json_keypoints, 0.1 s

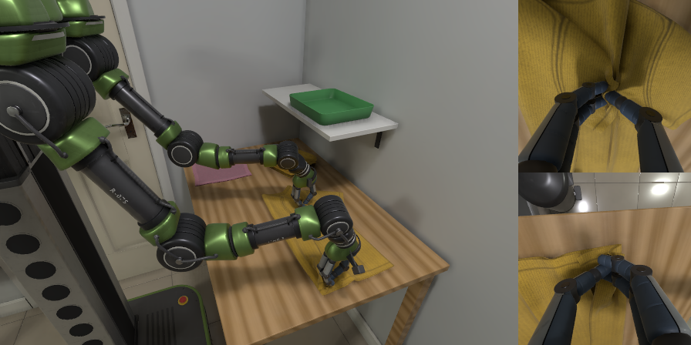R 595 -346 809, -21 1 -98, -98 -3 21, 0, tips 0 1 142, 12 -1 145, -12 -1 145. L 685 -14 803, 0 0 -100, 100 -1 0, 0, tips 0 9 144, 12 -4 147, -12 -2 147. Base. Camera 269 -746 1457, 27 81 -52, 94 -33 -3
{"right": {"points": [619.7, -347.0, 926.9, 604.9, -346.0, 807.4, 585.3, -346.7, 811.6], "thumb": [0.0, 1.1, 142.2], "index": [11.5, -0.8, 144.7], "middle": [-11.5, -1.2, 144.8]}, "left": {"points": [684.8, -14.2, 922.6, 694.9, -13.6, 802.6, 674.9, -13.5, 802.6], "thumb": [0.0, 8.8, 144.4], "index": [11.5, -3.8, 146.8], "middle": [-11.5, -2.0, 146.6]}, "base": [0.0, 0.0, 0.000]}

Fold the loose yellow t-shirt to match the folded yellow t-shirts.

{"right": {"points": [616.8, -345.3, 935.3, 605.5, -344.8, 815.5, 585.8, -345.5, 819.0], "thumb": [0.0, 31.4, 117.6], "index": [11.5, -27.3, 126.2], "middle": [-11.5, -27.2, 126.6]}, "left": {"points": [679.5, -13.1, 936.5, 689.6, -12.7, 816.5, 669.6, -12.5, 816.5], "thumb": [0.0, -28.2, 117.4], "index": [11.5, 26.2, 126.8], "middle": [-11.5, 28.1, 125.5]}}
